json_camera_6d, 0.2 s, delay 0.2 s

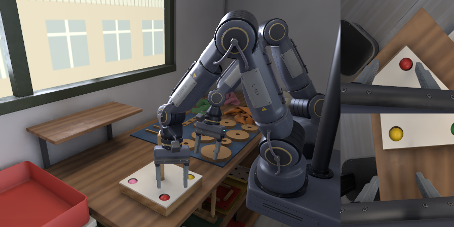R 141 158 1024, -17 98 10, -80 -20 57, 74. L 6 225 829, 1 99 13, -100 2 -3, 74. Base. Camera 591, 0 -94 -34
{"right": {"position": [0.141, 0.158, 1.024], "rotation": [-0.579, -0.016, -0.815, -0.797, -0.198, 0.571], "gripper": 0.074}, "left": {"position": [0.006, 0.225, 0.829], "rotation": [0.036, 0.132, -0.991, -0.999, 0.016, -0.034], "gripper": 0.074}, "base": [0.000, 0.000, 0.000]}

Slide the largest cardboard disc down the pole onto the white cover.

{"right": {"position": [0.169, 0.136, 1.076], "rotation": [-0.563, -0.077, -0.823, -0.801, -0.197, 0.566], "gripper": 0.074}, "left": {"position": [0.065, 0.199, 0.876], "rotation": [0.599, -0.052, -0.799, -0.773, 0.220, -0.595], "gripper": 0.074}, "base": [0.000, 0.000, 0.000]}
